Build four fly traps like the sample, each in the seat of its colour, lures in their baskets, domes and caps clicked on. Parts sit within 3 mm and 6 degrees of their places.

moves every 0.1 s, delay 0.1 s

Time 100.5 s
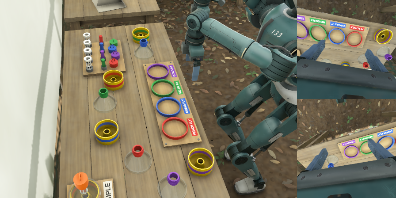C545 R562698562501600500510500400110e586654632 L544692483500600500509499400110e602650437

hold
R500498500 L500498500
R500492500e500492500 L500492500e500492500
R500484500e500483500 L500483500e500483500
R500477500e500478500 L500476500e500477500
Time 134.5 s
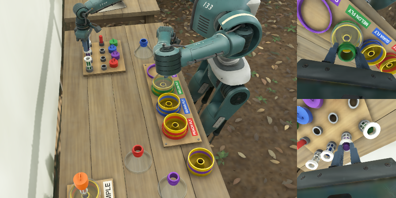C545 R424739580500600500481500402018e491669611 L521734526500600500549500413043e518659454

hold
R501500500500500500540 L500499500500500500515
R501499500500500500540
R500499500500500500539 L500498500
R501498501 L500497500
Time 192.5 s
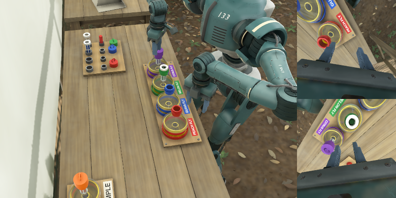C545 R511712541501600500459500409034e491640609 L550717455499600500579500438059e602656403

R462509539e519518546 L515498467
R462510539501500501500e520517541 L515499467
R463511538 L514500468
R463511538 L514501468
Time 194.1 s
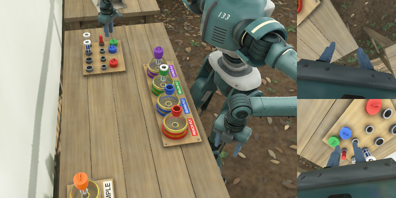C545 R450733606500600500459500409034e512658644 L569721409500600500579500438059e644664412

R469515531
R474515526
R484510515
hold
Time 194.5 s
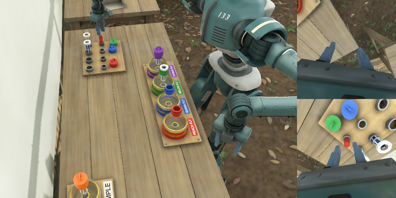C545 R438739619500600500459500409034e506660640 L569721409500600500579500438059e644664412

hold
hold
R501506498
R501511496e497499496
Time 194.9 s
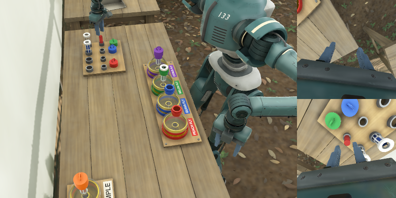C545 R438740619500600500459500409034e506660639 L569721409500600500579500438059e644664412

R501514497 Le499504501
R500512499
R501508500
hold
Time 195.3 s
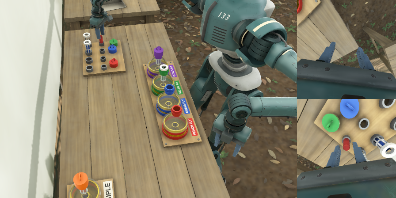C545 R438745618500600500459500409034e504661637 L569721409500600500579500438059e644665412

hold
hold
R499500500500500500483
hold
R500500500
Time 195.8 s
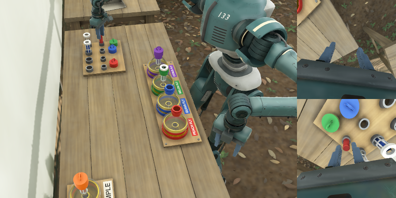C545 R438745618500600500459500409024e504661637 L569721409500600500579500438059e644665412

hold
R500493500500500500497
R500480500
R498466499
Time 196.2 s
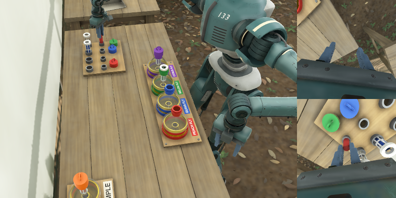C545 R438743618500600500459500409018e504661637 L569721409500600500579500438059e644665412

R494455499
R484455497
R471460495
R464476493
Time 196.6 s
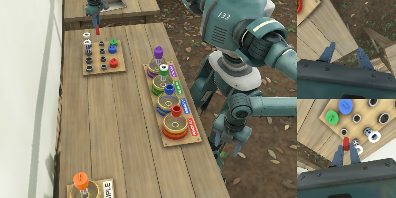C545 R433725618500600500459500409018e505657638 L569721409500600500579500438059e644665412

R463494492
R472504494
R486504497
hold
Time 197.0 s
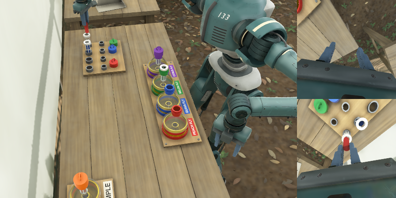C545 R419722615500600500459500409018e494657622 L569721409500600500579500438059e644665412

hold
hold
R499505501
R498511501
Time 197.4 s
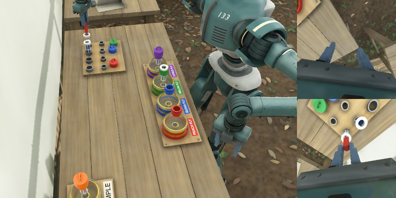C545 R419723615500600500459500409018e493658621 L569721409500600500579500438059e644665412

R499515500
R499518500
R500522501
R501526501
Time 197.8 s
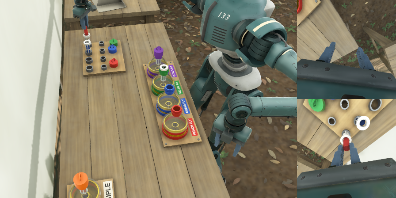C545 R419729615500600500459500409018e492660620 L569721409500600500579500438059e644665412

R500524501
R500519500
R500510499
R500503500
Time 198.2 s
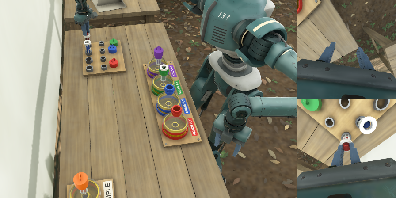C545 R419739616500600500459500409018e492665618 L569721409500600500579500438059e644665412

hold
hold
R500500500500500500535
hold
hold
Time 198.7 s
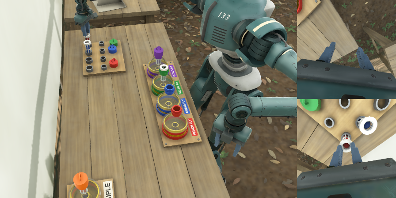C545 R419739616500600500459500409027e492665618 L569721409500600500579500438059e644665412

hold
hold
hold
hold
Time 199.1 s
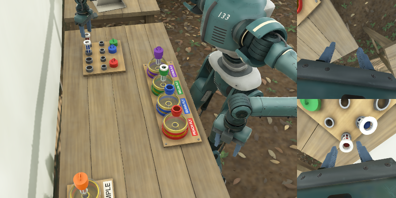C545 R419739616500600500459500409053e492665618 L569721409500600500579500438059e644665412

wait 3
R500505500
R500510500
R500508500
hold
hold
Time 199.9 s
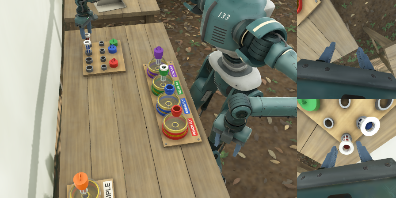C545 R419742616500600500459500409053e491667617 L569721409500600500579500438059e644665412

R500500500500500500483
hold
hold
hold
